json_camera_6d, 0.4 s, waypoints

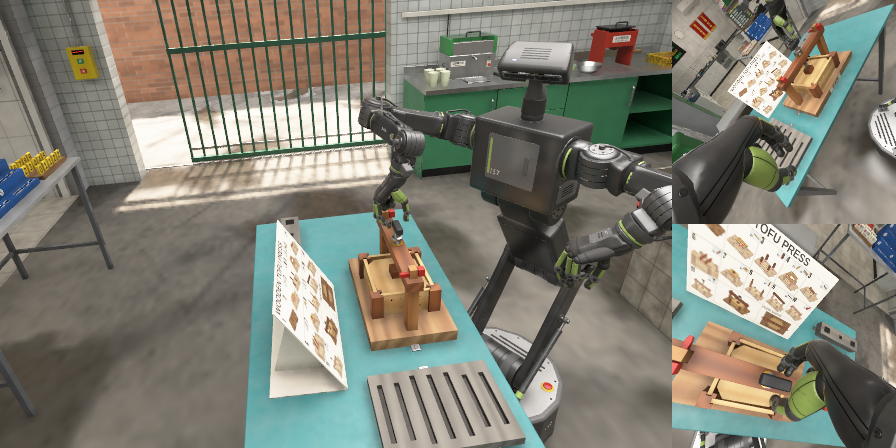R 170 -11 1257, 39 82 42, -91 29 30, 36, tips 15 21 124, 24 72 126, 7 72 126, -10 40 66, -21 39 59. L 506 119 933, 5 87 49, 92 15 -36, 19, tips 15 -30 125, 24 -64 126, 6 -64 125, -10 -41 66, -22 -39 59. Base. Camera 903, -6 -87 -49
{"right": {"position": [0.170, -0.011, 1.257], "rotation": [-0.120, 0.501, -0.857, -0.911, 0.287, 0.296], "gripper": 0.036, "thumb": [0.015, 0.021, 0.124], "index": [0.024, 0.072, 0.126], "middle": [0.007, 0.072, 0.126], "ring": [-0.010, 0.040, 0.066], "little": [-0.021, 0.039, 0.059]}, "left": {"position": [0.506, 0.119, 0.933], "rotation": [0.390, -0.471, 0.791, 0.919, 0.152, -0.363], "gripper": 0.019, "thumb": [0.015, -0.030, 0.125], "index": [0.024, -0.064, 0.126], "middle": [0.006, -0.064, 0.125], "ring": [-0.010, -0.041, 0.066], "little": [-0.022, -0.039, 0.059]}, "base": [0.000, 0.000, 0.000]}

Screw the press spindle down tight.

{"right": {"position": [0.170, -0.019, 1.249], "rotation": [0.611, 0.367, -0.701, -0.723, 0.620, -0.305], "gripper": 0.036, "thumb": [0.015, 0.021, 0.124], "index": [0.023, 0.072, 0.126], "middle": [0.007, 0.072, 0.126], "ring": [-0.010, 0.040, 0.066], "little": [-0.021, 0.039, 0.058]}, "left": {"position": [0.506, 0.119, 0.933], "rotation": [0.390, -0.470, 0.792, 0.919, 0.151, -0.363], "gripper": 0.019, "thumb": [0.015, -0.029, 0.125], "index": [0.024, -0.064, 0.126], "middle": [0.006, -0.064, 0.125], "ring": [-0.010, -0.041, 0.066], "little": [-0.021, -0.039, 0.059]}, "base": [0.000, 0.000, 0.000]}
